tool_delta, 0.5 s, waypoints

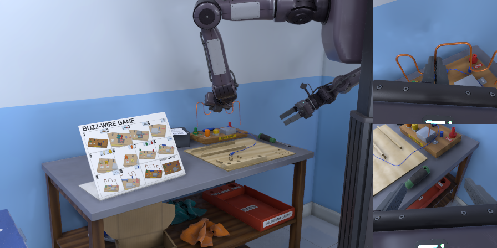R 439 371 1649, -84 55 7, 9 0 100, 110. L 112 314 1642, -23 44 86, 97 20 16, 2. Base. Camera 459, 0 23 97, 100 0 0

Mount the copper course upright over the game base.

R500500500 L508492527545511482498 B500500500
